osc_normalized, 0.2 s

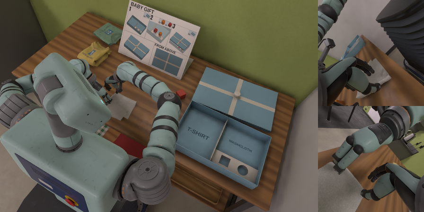R 460 188 50, 0 -7 -100, -3 100 -7, 32, tips 13 18 104, 17 62 105, 3 63 105. L 378 191 51, 0 -7 -100, -3 100 -7, 31, tips 13 -19 104, 18 -61 105, 4 -64 105. Base. Camera -87 -298 994, 51 21 -83, 47 -88 7

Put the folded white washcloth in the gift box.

[-0.009, -0.036, -0.079, -0.055, -0.002, -0.001, 0.21, 0.003, 0.001, -0.002, 0.000, 0.004, -0.003, 0.000, 0.005, -0.003, -0.010, -0.034, -0.075, -0.036, -0.007, -0.001, 0.10, 0.000, 0.000, 0.000, 0.000, -0.011, -0.001, 0.000, 0.000, 0.000, 0.000, 0.000, 0.000]
